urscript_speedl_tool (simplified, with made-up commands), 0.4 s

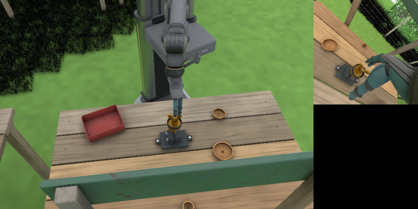R 53 730 591, 1 99 17, -5 17 -98, 81, tips 13 -8 104, 20 89 104, 5 89 106. Camera 1740, -2 78 62, 100 3 0

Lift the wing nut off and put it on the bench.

speedl(in_tool([-0.007, 0.023, -0.013, -0.09, -0.01, 0.00]), a=5)
rq_move(37)
set_thumb([0.002, 0.031, 0.002])
set_index([-0.001, -0.029, 0.003])
set_middle([-0.001, -0.023, -0.001])
